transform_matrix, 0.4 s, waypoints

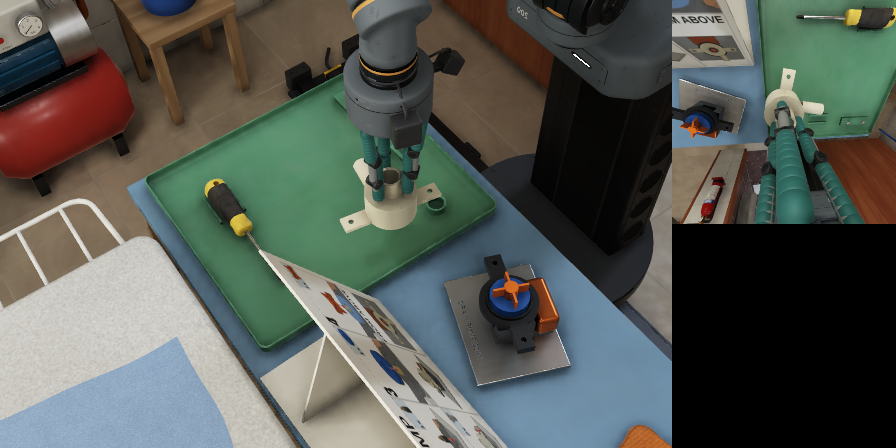R 535 150 974, 0 0 -100, 67 -74 0, 29. Base. Camera 933 727 1862, -28 -51 -81, -83 55 -6
matrix: 0.738 0.675 0.002 0.535 0.675 -0.738 -0.004 0.150 -0.001 0.004 -1.000 0.974; gripper: 0.029
base: 0.000 0.000 0.000

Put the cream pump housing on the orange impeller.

matrix: 0.043 0.999 -0.002 0.507 0.999 -0.043 -0.002 0.253 -0.002 -0.002 -1.000 0.994; gripper: 0.020
